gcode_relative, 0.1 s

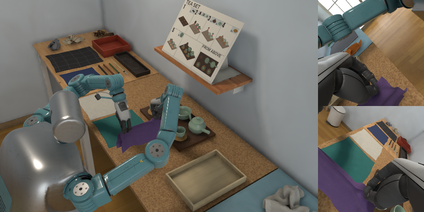R 650 -35 190, -1 -1 -100, 10 99 -1, 0, tips 14 48 121, 20 55 124, 3 51 124. L 475 -11 189, 0 1 -100, 11 99 1, 0, tips 17 -47 121, 21 -60 125, 4 -54 125. Base. Camera -63 -944 1098, 50 63 -59, 79 -62 1

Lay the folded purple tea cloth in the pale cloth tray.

G4 P0
